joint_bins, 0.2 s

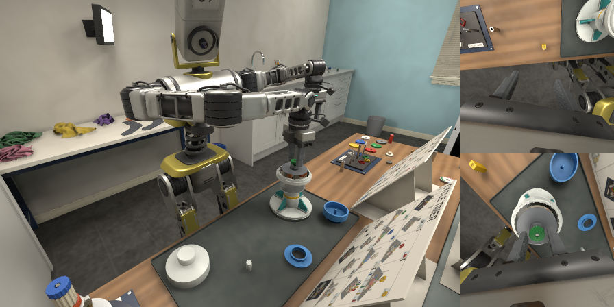R joints 94 -14 -96 75 -85 85 -159, 357 156 211, 0 0 -100, 93 -37 0, 38. L joints 99 105 -85 132 -83 102 9, 251 403 276, 1 0 -100, -32 -95 -1, 70. Torso joints 456. Base. Camera 728 -448 578, -69 58 -44, 66 75 -3

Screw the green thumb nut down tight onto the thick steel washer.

128 128 128 128 128 128 127 13 128 128 128 128 128 128 128 161 128 128 128 128
